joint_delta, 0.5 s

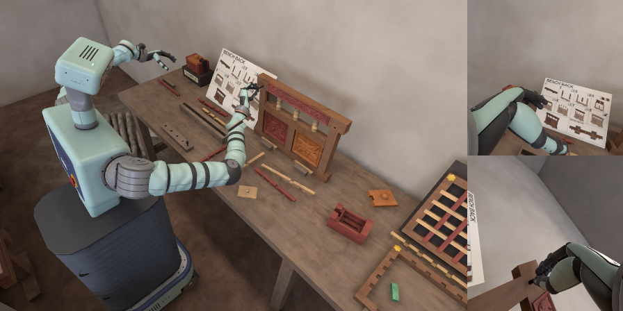R joints 71 34 -62 71 -63 -51 118, 734 -57 304, 100 4 -2, 0 50 87, 4, tips 13 30 104, 19 43 105, 5 50 105. L joints 24 78 8 119 82 -66 112, 540 328 340, 47 -67 -57, -82 -57 0, 69, tips 12 2 105, 20 -80 106, 5 -81 105. Torso joints 214. Base. Camera -43 -806 1001, 45 53 -72, 76 -66 0

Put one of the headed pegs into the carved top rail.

R507493498477488505518496t497511496i500498500m499491496 L500500500500500500500501t500500500i500500500m500500500 B500500500
